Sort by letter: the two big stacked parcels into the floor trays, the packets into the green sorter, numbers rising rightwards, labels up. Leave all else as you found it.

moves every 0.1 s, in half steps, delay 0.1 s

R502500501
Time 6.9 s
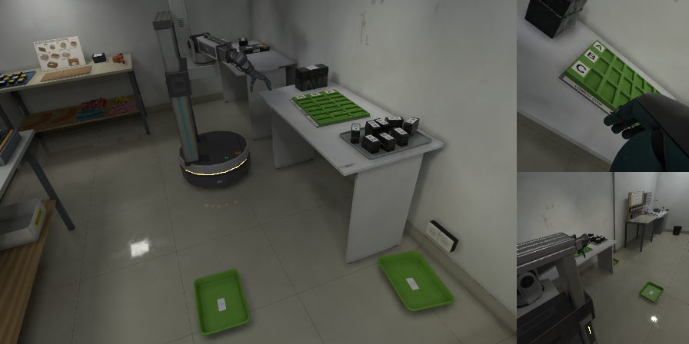C534 R493673730500600499598500520093t515490622i521603619m504605623r487605619l472601598e454623742

Rt500498500i500502499
Rt500491498i500510495m500506497r500503499
Rt500482493i500520488m500512493r500507496l499506496
Rt500477486i500523483m500519487r500523486l498513490
Rt499482486i500517484m500518485r500521485l497519482
Rt499490489r500516487l497517482
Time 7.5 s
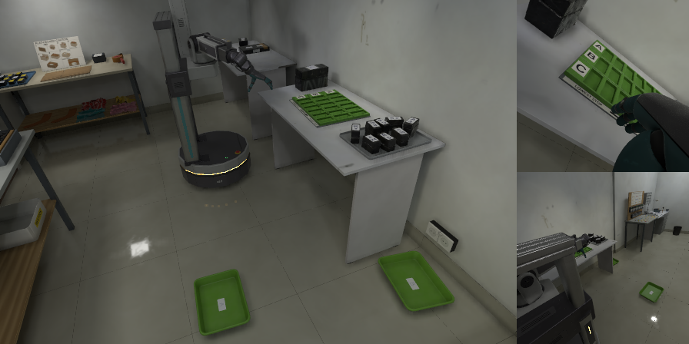C534 R493673730500600499598500520093t515469613i521625606m504620614r487620612l470610592e454623742

Rt500496494m500509492
Rr500504495
Rm500501499r500501499l501500500
R509492512500504500500t500503502i500496503m500496503r500497502l502497504
R521482524500508500500t500503503i500499502m500499501
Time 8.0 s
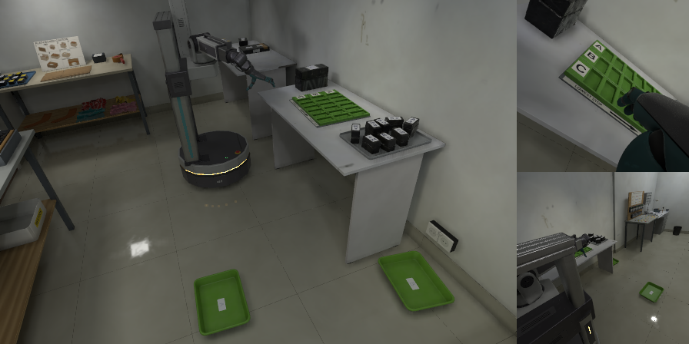C534 R494673730500600499598500520093t515463605i521630599m504631604r487631601l468623578e454623742

R542476544499514502500t500513509i500494505m500496502
R563478567499520502500t500502501i500499501m500499501
R579482583500528500500t500504502i500497502
R585486589500532500500t500496497i500500501m500500502
R586488592498534499500i500500501m500500501
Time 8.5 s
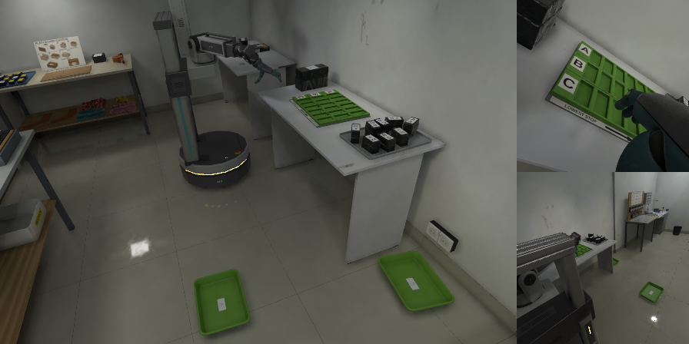C534 R508668746499600500600501501093t515470610i521626603m504628606r487628604l469621581e464619758

R586490592499536497500
R586492592501538498500
R588494593500540500500
R588494593500540500500
R588494595501540498500
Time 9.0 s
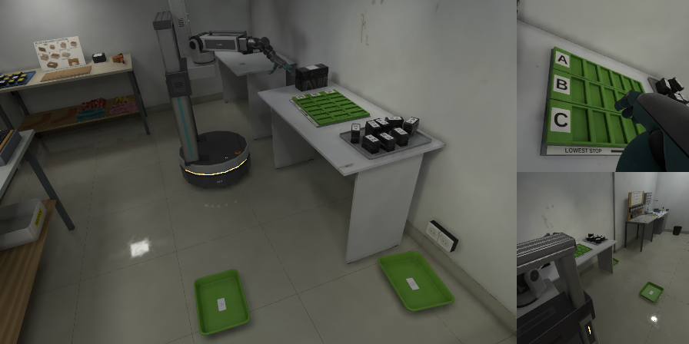C534 R532666770499600499594501466093t515467608i521626604m504627607r487628604l469621581e482617786

R588496593499540497500
R588496593499540497500
R586496592501540498500
R586496592500540500500
R588498593500540500500
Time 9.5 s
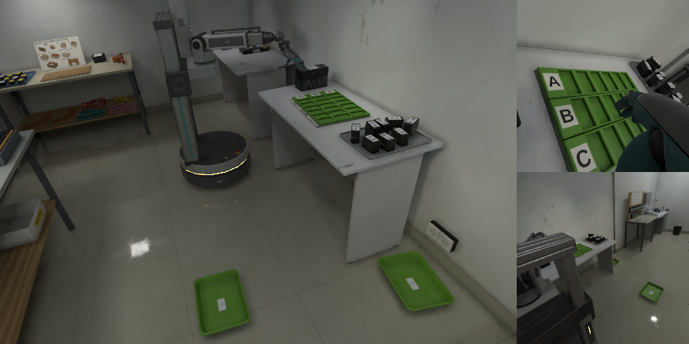C534 R555664795500600499575500434093t515467608i521626604m504627607r487628604l469621581e505616814

R588496593501538498500
R587496590501536498500
R587496590502534501500
R582498586502532501500
R574498579500526500500
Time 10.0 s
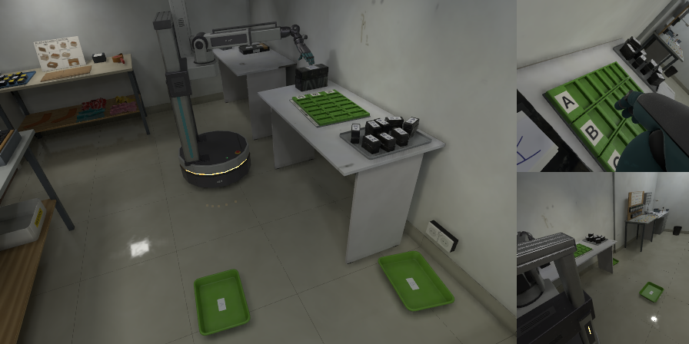C534 R579663820499600500548500412093t515467608i521626604m504627607r487628604l469621581e535615840

R560498564500520500500
R544498543501512498500
R524498523501506498500
R508500507
R502500501
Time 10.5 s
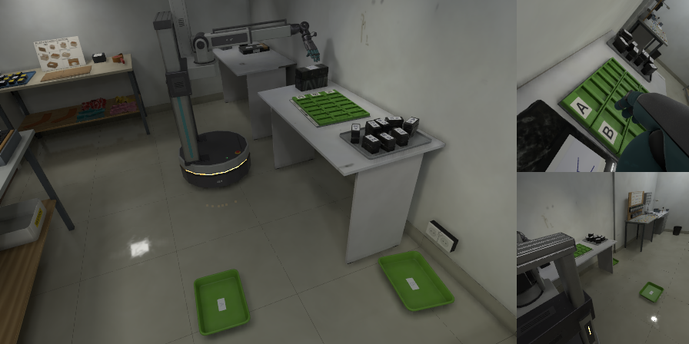C534 R591662832500600499535499406093t515467608i521626604m504627607r487628604l469621581e553614855

hold
hold
R501512498
R499530497502502501500
R499546496
R499556497500502500500
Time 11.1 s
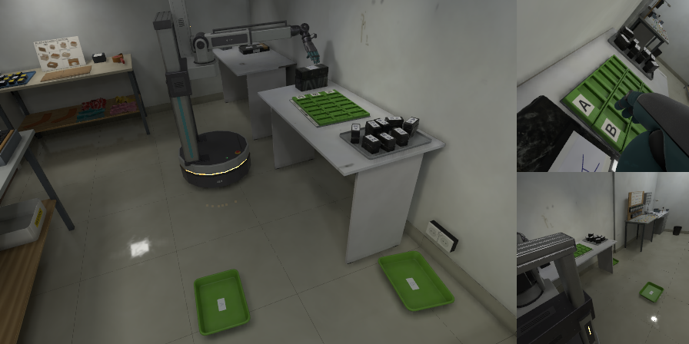C534 R590667832500600500534500406093t515467608i521626604m504627607r487628604l469621581e553617855

R501554498500502500500
R500542500
R500526500
hold
hold
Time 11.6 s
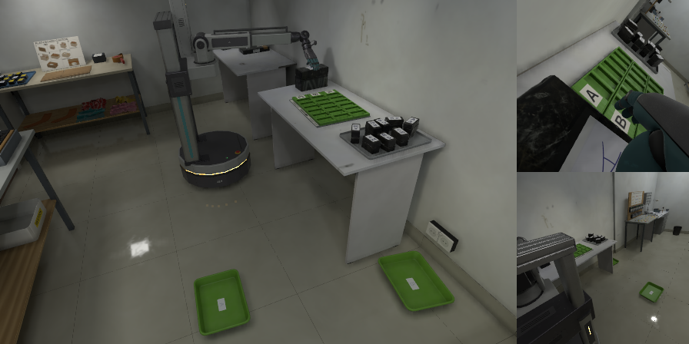C534 R590678832500600500533500406093t515467608i521626604m504627607r487628604l469621581e553627855

hold
hold
Rt500502501i500496503m500498502r500498502
Rt501505504i500493505m500494505r500495505l501498503
Rt500507507i500490507m500491507r500492507l502495506
Rt500511508i500489508m500489508r500490508l502492508
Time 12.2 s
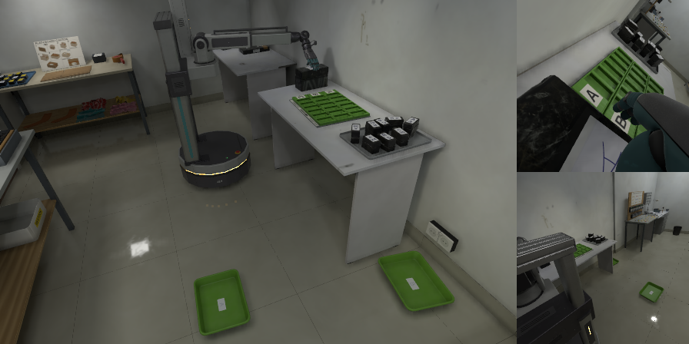C534 R590678832500600500533500406093t515470610i521621607m504624611r487625607l470620583e553627855

Rt500511506i500489508m500489508r500489508l502491509
Rt500510504i500490507m500489507r500489507l501490509
Rt500506503i500490506m500489506r500489506l500491507
Rt500504501i500498501m500489503r500490504l500491507
Rt500503501i500501499m500495502l500493505
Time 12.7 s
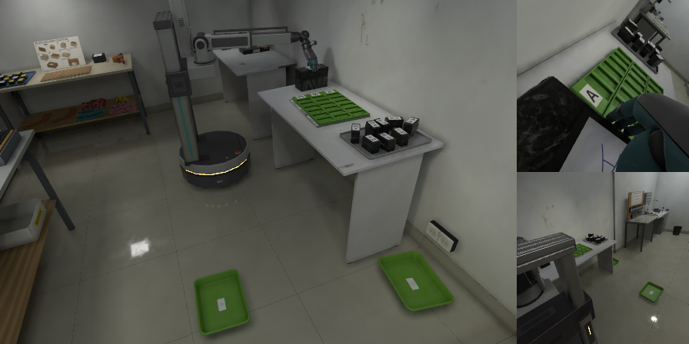C534 R590677832500600500533500406093t515484619i521607617m504607622r487608618l472606596e553627855

Rt500498500i500501499m500501500r500501500
Rt500503500i500493503m500501500r500499500l500496502
Rt500510501i500488504m500498500r500497501l500498501
Rt500515503i500488504m500495501r500498501
Rm500496501r500496501
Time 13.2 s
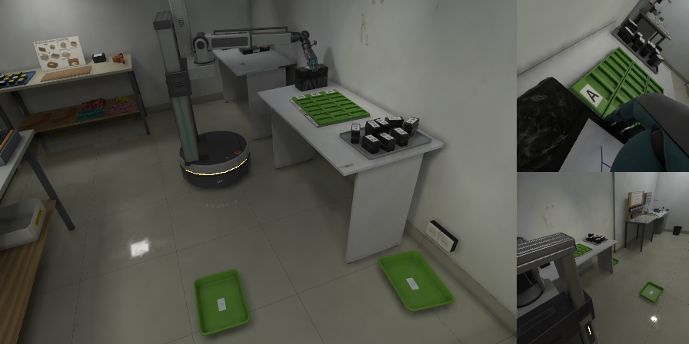C534 R590677832500600500533500406093t516486620i521605618m504604622r487606619l472599600e553627855

Rt499516503i500485504m500493501l500498501
Rm500492501r500497501l500497502
Rr500495502
Rt497514501
Rr501497501
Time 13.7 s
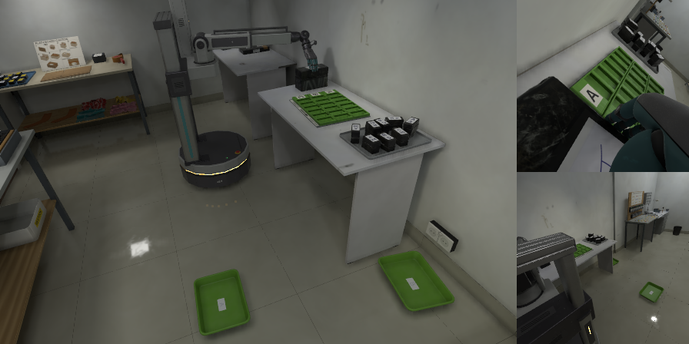C534 R590677832500600501533501406093t517488621i521606618m504604623r487606619l472596602e553627855

hold
hold
hold
hold
Rt496513501r500496501
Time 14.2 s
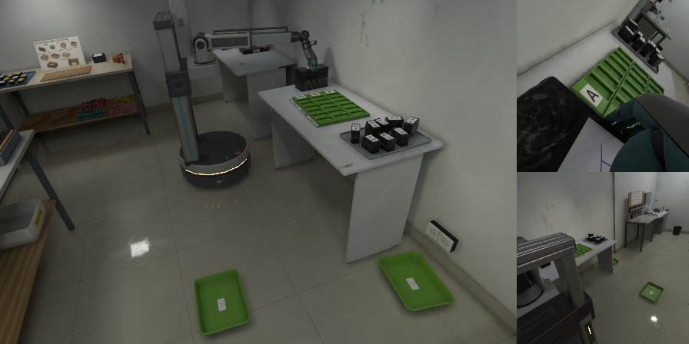C534 R590677832500600501533501406093t516488621i521606618m504605622r488606619l472595602e553627855

hold
hold
hold
Rm501491501r500493502
hold
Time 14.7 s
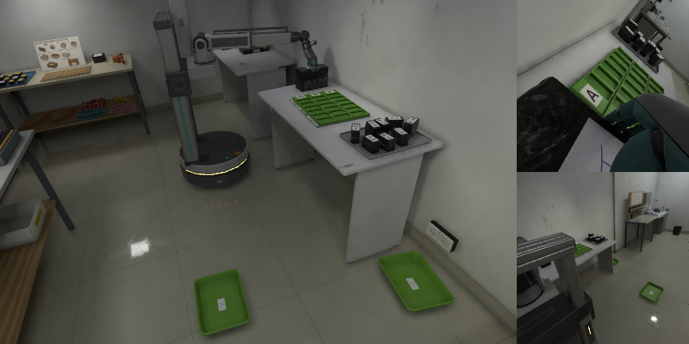C534 R590677832500600501533501406093t515488621i521606618m504605622r488606619l472595602e553627855

hold
R500488500
R496472499
R480458497
R457456495
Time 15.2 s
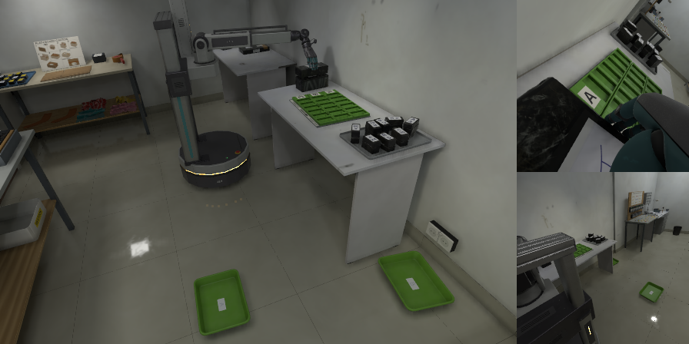C534 R590674832500600501533501406093t515487621i522606618m504604622r488605619l472595602e553625855

R432470493
R420488491
R431496492
R453498494t496512501i499484504r501493502
R478500496
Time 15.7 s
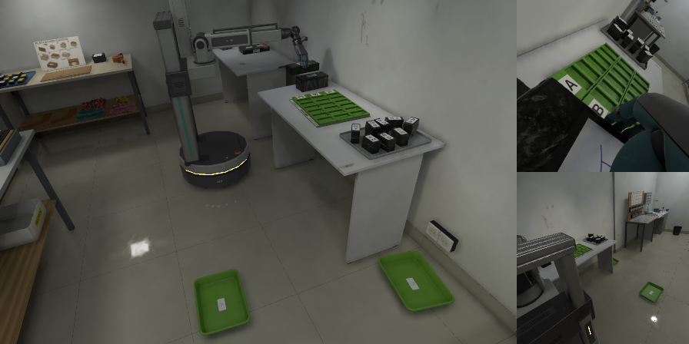C534 R572669830500600500533500406093t515487621i522606618m504604622r488605619l472595602e536620853

hold
R500498500
hold
hold
B501497497
B504493492
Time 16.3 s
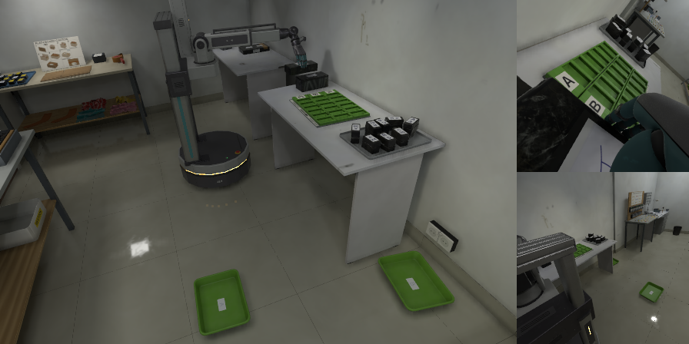C534 R570669830500600500533500406093t515487621i521605618m504604622r488605619l472595602e533619853

B507487486
B510482481
B512477476
B515472470
B517467465
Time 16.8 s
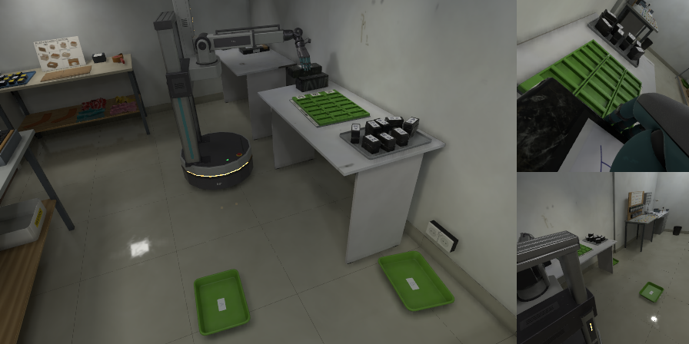C534 R576669809500600500527500404093t515487621i521605618m504604622r488605619l472595602e539620837

B519462460
B521458455
B524454450
B525450447
B526446444
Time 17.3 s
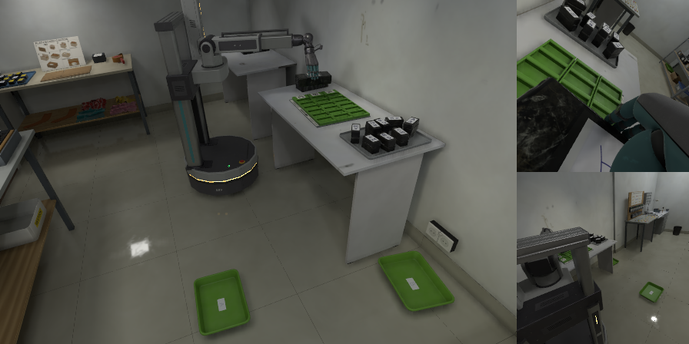C534 R583669757500600500510500401093t515487621i521605618m504604622r488605619l472595602e551619793

Rt497512500i500485504r500493502 B528443440
B529441437
B530439435
B531436433
B531434431
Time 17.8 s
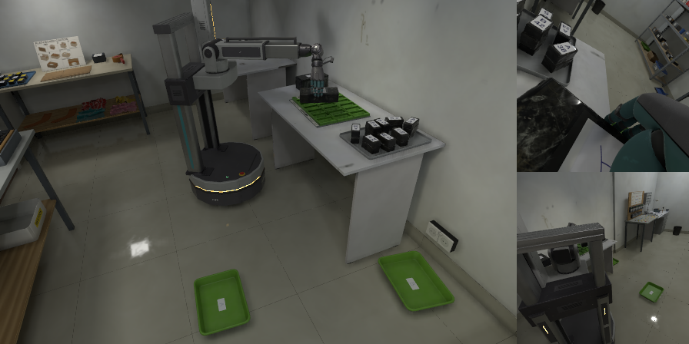C534 R578669683500600500487500401093t515487620i522605618m504604623r488605619l472595602e556619727

B532433430
B532433429
B532434430
B531434430
B531434431
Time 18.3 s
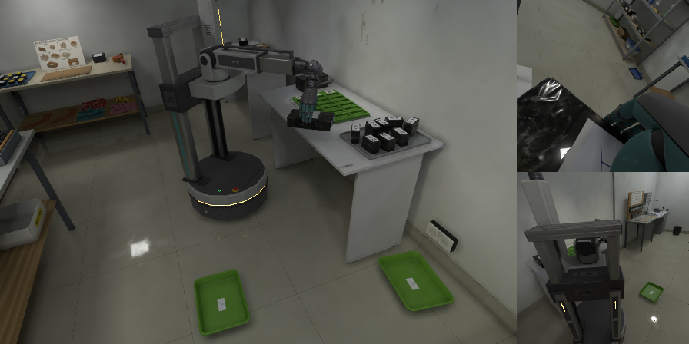C534 R553669603500600500461500408093t515487620i522605618m504604623r488605619l472595602e543619652

B531435432
B531437434
B530439436
R500498500 B528443439
B526445442
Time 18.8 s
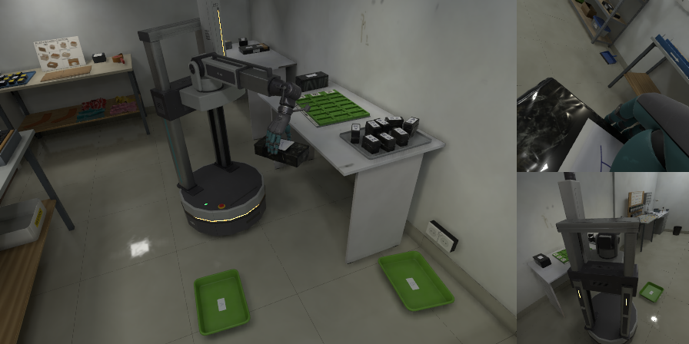C534 R510669536500600501440501420093t515487620i522605618m504604623r488605619l472595602e512619585

B525448445
Rt498512501m500492501 B524452449
B522457454
B520461458
B518465462
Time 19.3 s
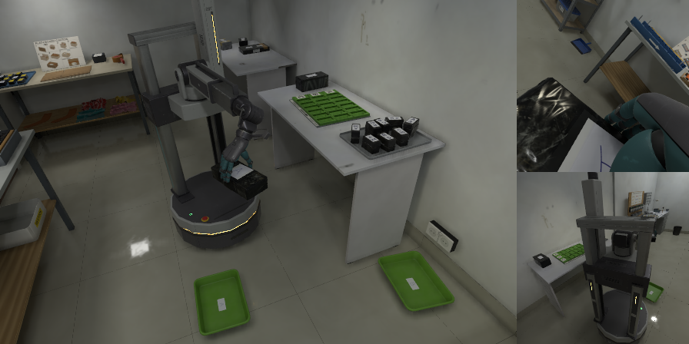C534 R466669493500600500425501433093t516487620i522605618m504603623r488605619l472595602e476620539

B516470467
B513475473
B511480479
B508485484
B505490489
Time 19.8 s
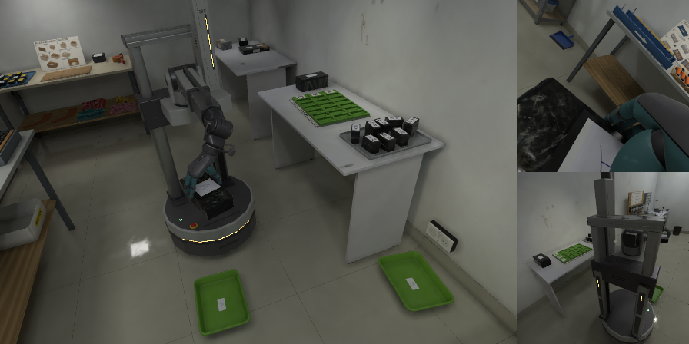C534 R438669473501600500419501442093t516487620i522605618m504603623r488605619l472595602e451620516

hold
hold
hold
hold
hold
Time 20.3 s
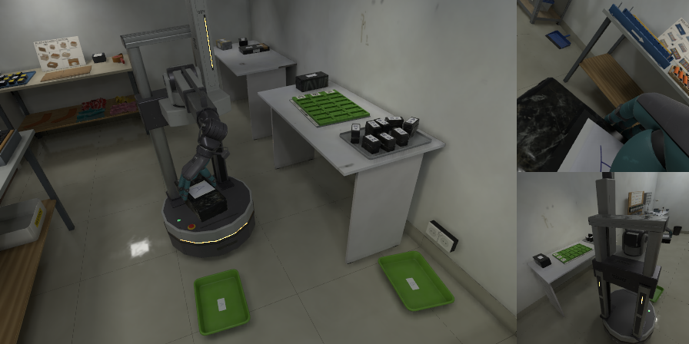C534 R435669471500600500418500443093t516487620i522605619m504603623r488604619l472595602e447620513

hold
R500502500
R500508500e500508500
R500516500e500516500
R499524497e500524500
R499530497t496512501i499486504r500493502e500532500
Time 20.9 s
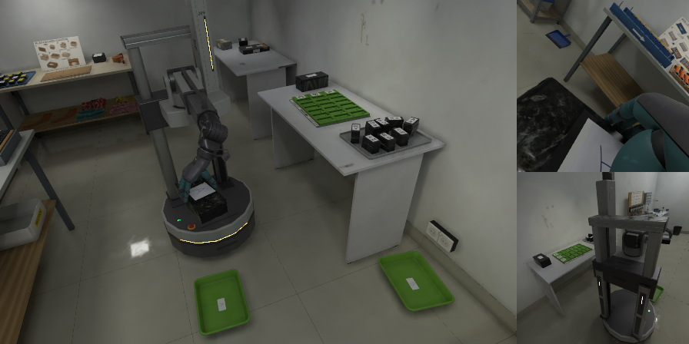C534 R435673471500600500418500443093t516487620i522605619m504603623r488604619l472595602e447623513

R500538500e500538500
R500544500e500544500
R500546500e500546500
R500546500e500546500
R500544500e500544500
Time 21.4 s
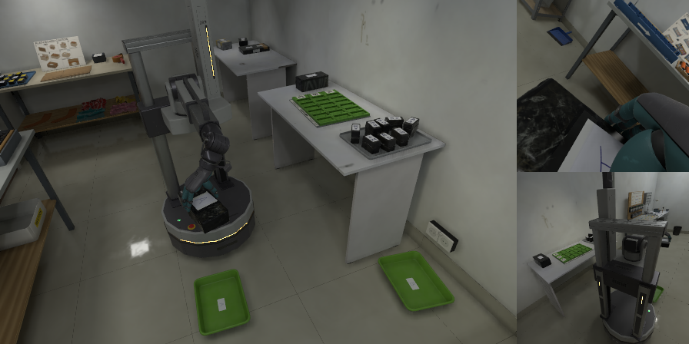C534 R435684471500600500418500443093t516486620i521604619m504603623r487604619l472595602e447633513

R499538497e500540500
R499540497e500540500
R500536500e500536500
R500534500e500534500
R500532500e500534500
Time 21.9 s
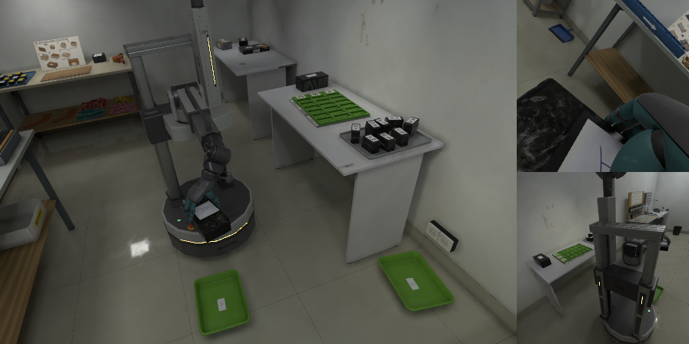C534 R435695471500600500418500443093t516486620i521604619m504603623r487604619l472595602e447644513

R500538500e500538500
R500536500e500536500
R499534497e500534500
R499532497e500534500
R500538500e500538500
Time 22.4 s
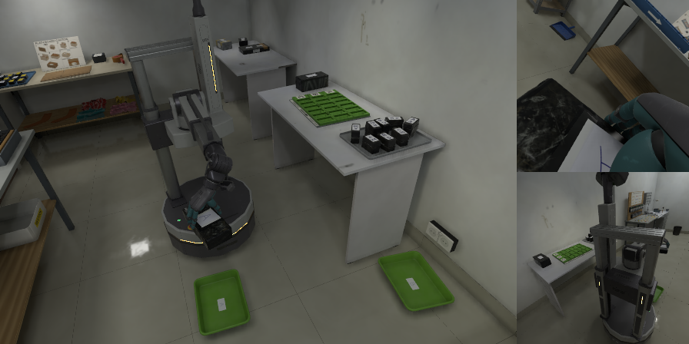C534 R435705471500600500418500443093t516486620i521604619m504603623r487604619l472595602e447654513

R500536500e500536500
R500530500e500532500
R500534500e500536500
R500544500e500544500
R498544499e500544500
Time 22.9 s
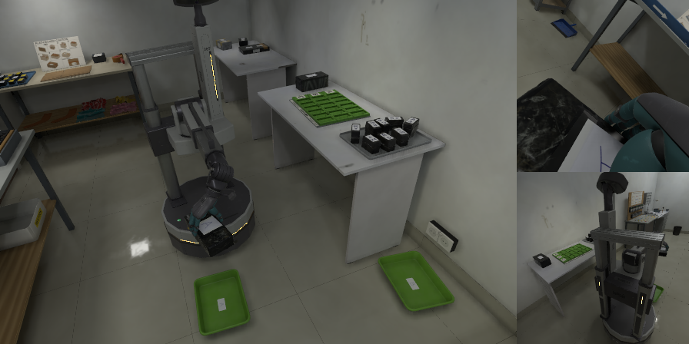C534 R435716471500600500418500443093t516486620i521604619m504603623r487604619l472595602e447667513

R499542497e500542500
R501538498e500538500
R500534500t495513501r501493502e500536500
R500538500e499538502
R500534500e500534500
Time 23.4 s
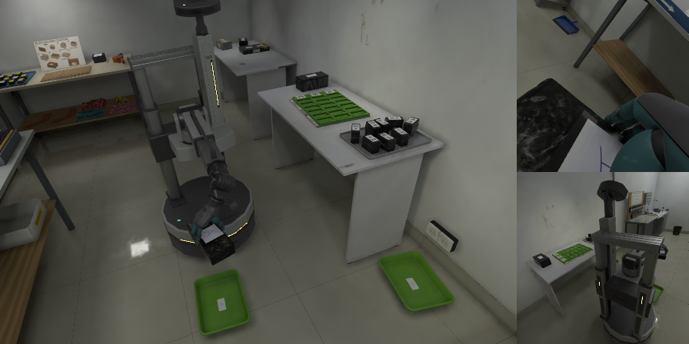C534 R435726471500600500418500443093t515486620i521604619m504603623r488604619l472595602e447676513

R500530500e500530500
R500530500e500532500
R498538499e500538500
R498536499e500536500
R500532500e500532500
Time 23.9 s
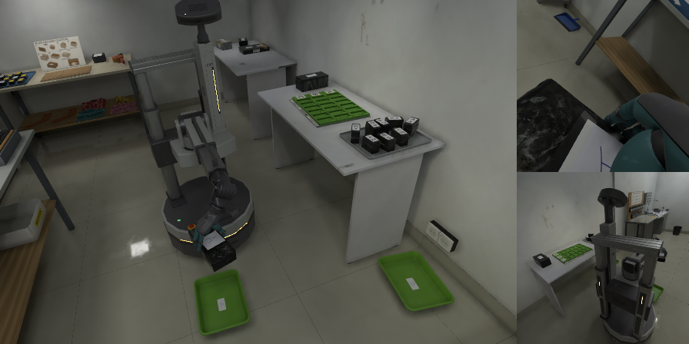C534 R435736471500600500418500443093t515486620i521604619m504603623r488604619l472595602e447686513

R501528498e500530500
R501530498e500532500
R500530500t497513501i500488503e500532500
R500526500e500528500
R500518500
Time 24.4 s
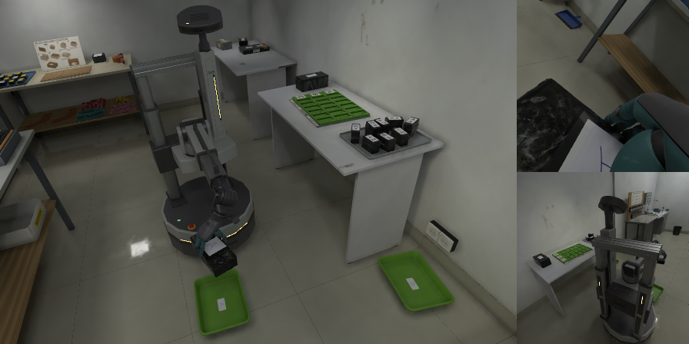C534 R435745471500600500418500443093t515486620i521605619m504603623r488604619l472595602e447695513

R498508499
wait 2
R500500500
hold
Rt498512502m500492502
R499512504
